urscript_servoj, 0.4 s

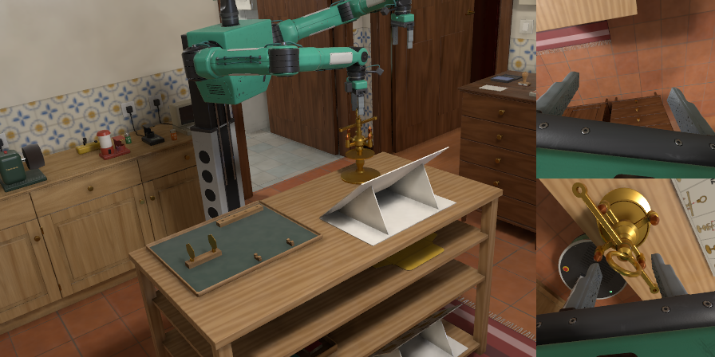R joints 94 5 -100 85 -86 81 34, 567 90 290, 1 -1 -100, 70 -71 1, 62. L joints 107 57 -91 85 -82 104 -101, 623 420 483, 0 0 -100, -77 64 0, 110. Torso joints 753. Base. Camera 1444 -1738 902, -54 74 -40, 83 55 -10
servoj([1.6419, 0.0872, -1.7459, 1.4766, -1.4951, 1.4150, 0.5977]) # right
rq_move(111) # right
servoj([1.8650, 0.9918, -1.5817, 1.4837, -1.4311, 1.8205, -1.7600]) # left
rq_move(0) # left
set_torso([0.753])
set_base([0.000, 0.000, 0.0000])

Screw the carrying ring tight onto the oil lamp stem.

servoj([1.6251, 0.0924, -1.7263, 1.4761, -1.5092, 1.4251, -0.2906]) # right
servoj([1.8638, 0.9920, -1.5822, 1.4847, -1.4317, 1.8190, -1.7595]) # left
set_torso([0.754])
